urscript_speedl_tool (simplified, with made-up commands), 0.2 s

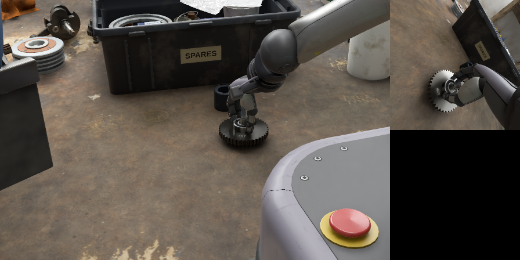R 70 525 907, 0 100 1, -45 -1 89, 32, tips 13 18 104, 18 62 105, 3 63 105, -10 55 102. Camera 561, -2 51 86, 100 4 0

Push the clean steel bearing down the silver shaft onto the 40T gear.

speedl(in_tool([0.000, 0.000, -0.005, 0.00, 0.00, 0.00]), a=5)
rq_move(146)
set_thumb([-0.003, -0.067, 0.010])
set_index([0.008, 0.043, 0.005])
set_middle([0.001, 0.031, 0.005])
set_ring([0.000, 0.015, 0.000])
